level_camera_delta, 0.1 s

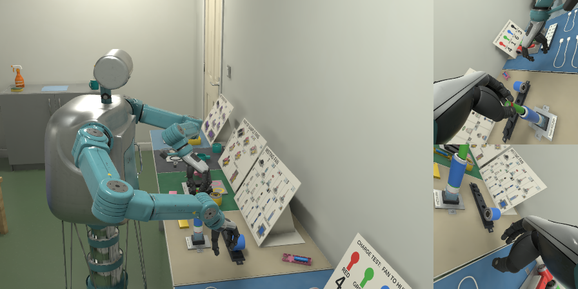R 38 787 1193, 0 100 0, 71 0 70, 44, tips 15 17 124, 23 76 125, 6 76 125. L -56 683 1424, 0 100 -1, -94 0 34, 10, tips 15 -32 125, 24 -56 125, 6 -60 125. Base. Camera 920, 1 34 94, 100 -2 0

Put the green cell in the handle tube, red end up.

R500500500500500500501t500500500i500501500m500499500 L500506499500500500490t500493498i500503499m500504499
